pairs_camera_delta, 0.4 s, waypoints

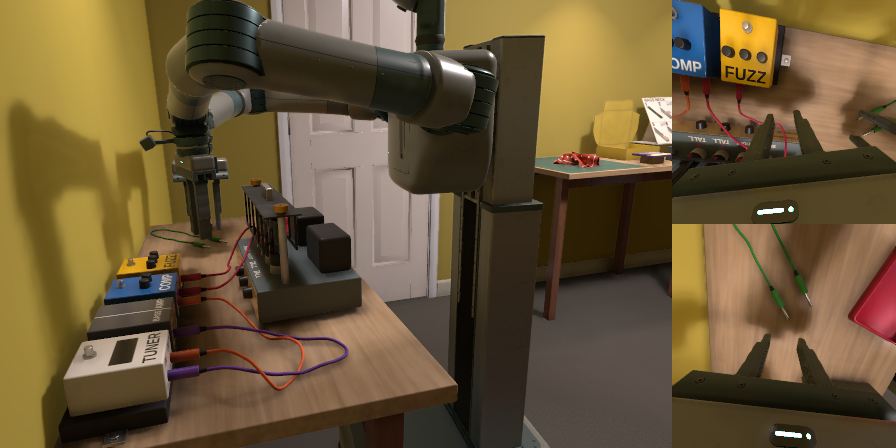R -328 4 1165, 3 97 26, 96 -10 26, 50. L -289 15 997, 4 96 27, -54 -20 82, 36. Base. Camera 377, -3 -96 -26

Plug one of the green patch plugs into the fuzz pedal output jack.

R: position x=-11 y=-14 z=+77 rotation rx=-0.6 ry=-25.0 rz=-7.2 | L: position x=-21 y=-14 z=+73 rotation rx=+1.6 ry=+45.3 rz=+12.6
